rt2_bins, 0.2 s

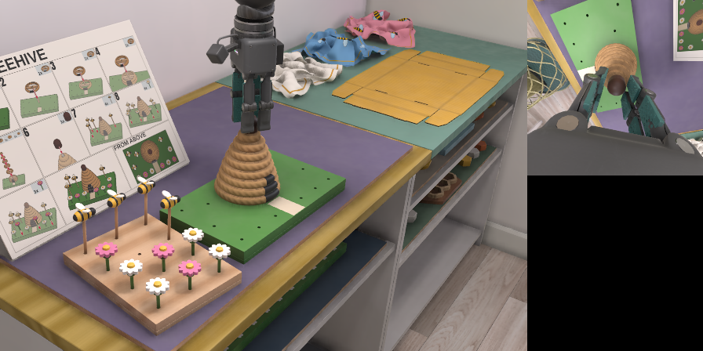R 714 -230 943, -1 0 -100, 66 -75 0, 35. Camera 350 752 1414, 28 -83 -49, -94 -35 5

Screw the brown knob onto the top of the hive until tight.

0 128 128 128 129 128 208 176
